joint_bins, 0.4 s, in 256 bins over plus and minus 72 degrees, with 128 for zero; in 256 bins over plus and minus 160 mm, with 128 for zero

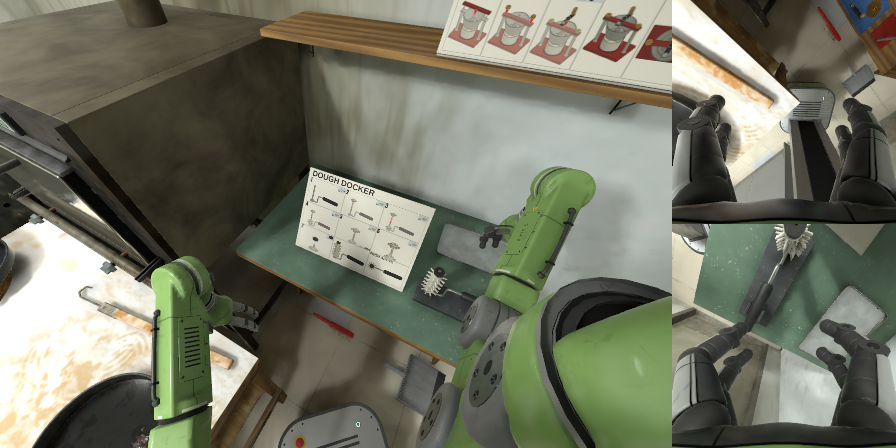R joints 49 -8 79 46 111 158 71, 367 -528 222, 0 0 -100, 99 -16 0, 80, tips 18 -48 147, 18 48 147, -18 48 147, -18 -48 147. L joints 1 -45 82 70 128 137 -142, 394 200 129, 0 0 -100, 0 -100 0, 126, tips 18 74 147, 18 -74 147, -18 -74 147, -18 74 147. Torso joints 830. Base. Camera 107 -21 813, 62 -15 -77, -24 -97 0

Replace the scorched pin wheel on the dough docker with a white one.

130 131 128 126 128 128 127 162 128 128 128 128 128 128 128 128 128 128 128 128 128 128 128 128 128 128 128 255 128 128 128 128 128 128 128 128 128 128 128 128 128 128 128 128
